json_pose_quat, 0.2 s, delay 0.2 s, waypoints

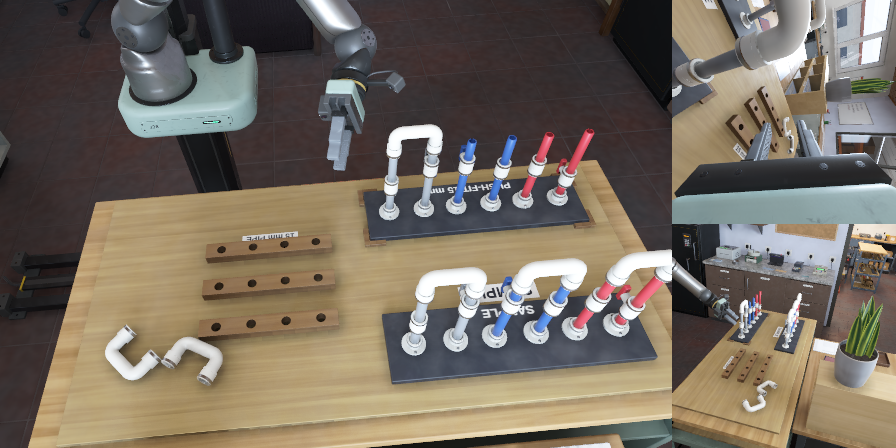R 474 399 191, 89 -24 -38, 33 -22 92, 36. Base. Camera 1077 370 803, -60 2 -80, 8 100 -4
{"arm": {"position": [0.474, 0.399, 0.191], "rotation": [0.419, 0.690, 0.462, 0.367], "gripper": 0.036}, "base": [0.000, 0.000, 0.000]}

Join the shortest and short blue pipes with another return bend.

{"arm": {"position": [0.497, 0.349, 0.177], "rotation": [0.369, 0.729, 0.469, 0.335]}}
